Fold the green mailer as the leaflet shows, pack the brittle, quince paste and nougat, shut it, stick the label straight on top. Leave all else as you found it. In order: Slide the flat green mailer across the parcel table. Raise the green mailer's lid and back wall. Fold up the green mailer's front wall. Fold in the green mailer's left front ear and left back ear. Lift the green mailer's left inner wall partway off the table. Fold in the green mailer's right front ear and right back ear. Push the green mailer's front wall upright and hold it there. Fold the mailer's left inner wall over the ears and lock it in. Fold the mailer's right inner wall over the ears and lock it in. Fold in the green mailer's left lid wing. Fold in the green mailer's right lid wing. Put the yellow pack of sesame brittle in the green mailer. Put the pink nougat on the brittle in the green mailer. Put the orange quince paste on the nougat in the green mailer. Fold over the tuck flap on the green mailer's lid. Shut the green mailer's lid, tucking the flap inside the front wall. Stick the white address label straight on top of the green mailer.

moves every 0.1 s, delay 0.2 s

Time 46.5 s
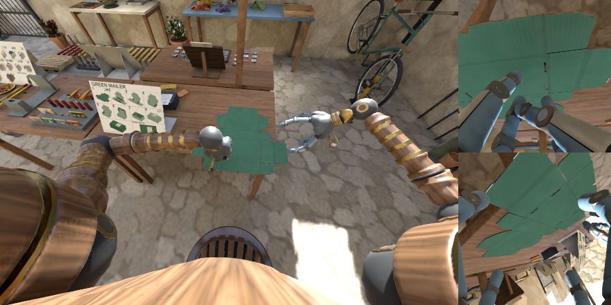C556 R582648380430569516430428503167t500406679i591500679m500592679r407500679e659610268 L491663365508589545416531454000t500473661i532495689m499465690r468497689e382614330

R511498507497499516500t500504500i496500500m500496500r504500500 L510505490504492491500
R507500510496501515500t500506500i495500500m500495500r504500500 L510504490504492491500
R504501515495503514500t500504500m500496500r505500500 L510504490503492491500
R501503520494504512500t500506500i495500500m500495500r505500500e487506520 L510505490503492491500e506517488
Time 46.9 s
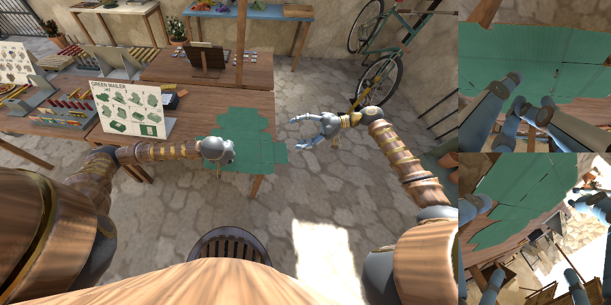C556 R588646383413549513452413504157t500410679i586500679m500586679r412500679e654619269 L495665361513585551428543446000t500473661i532495689m499465690r468497689e384623325

R497505526492506510500t500503500m500496500r505500500e488503523 L509505491504491491500
R494506531490509509500t500505500i495500500m500495500r505500500e487503524 L509505491504491491500
R491507535489511507500t500503500i496500500m500496500r505500500e487503524 L510505490503492491500
R490508537488512506500t500505500i495500500m500495500r505500500e487501524 L510504490503492491500
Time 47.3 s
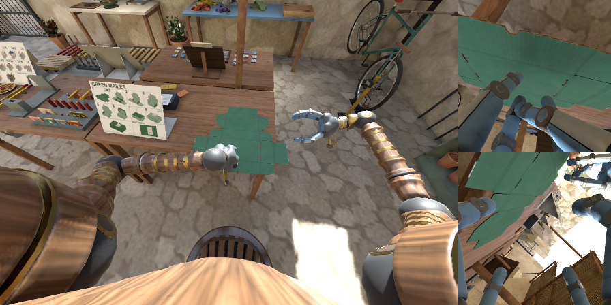C556 R588647392406532514470406515145t500416679i581500679m500581679r417500679e649623277 L500667357517580557442555440000t500473661i532495689m499465690r468497689e387632319

R489509538488512506500t500503500i496500500m500496500r505500500e486500525 L510504490504492492500
R488508538488512506500t500505500i495500500m500495500r505500500 L510504490504492492500
R488508538487512505500t500503500i496500500m500496500r505500500 L510505490503492491500
R489508538487513505500t500505500i495500500m500495500r505500500 L510505490503491491500
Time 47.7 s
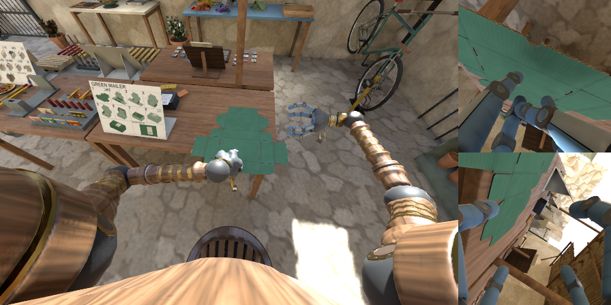C556 R585651408406525524484408536136t500421679i576500679m500576679r423500679e643623288 L505669354519575563458564436000t500473661i532495689m499465690r468497689e391640313

R489508539488513506500t500505500i496500500m500496500r505500500e484497524 L510505490504491491500
R489508536489512505500t500505500 L509504491503492492500
R493504522493508503500t500502500i496500500m500496500r504500500 L505502494502496495500
Rt500506500i489500499m500489499r510500499 L501500497501499498500
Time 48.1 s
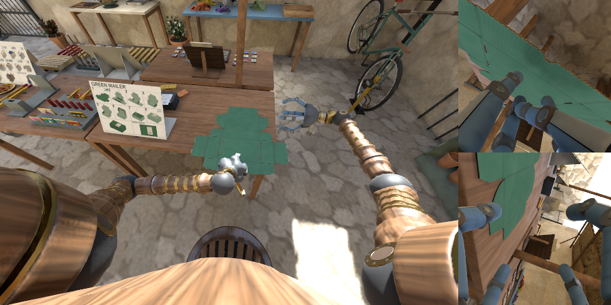C556 R580655426409522535501416555126t500426679i571500679m500571679r428500679e636623298 L510671350520569569476572435000t500473661i532495689m499465690r468497689e396648306

Rt500502500i499500500m500499500r501500500
Rt500501500i502500500m500502500r498500500
hold
hold
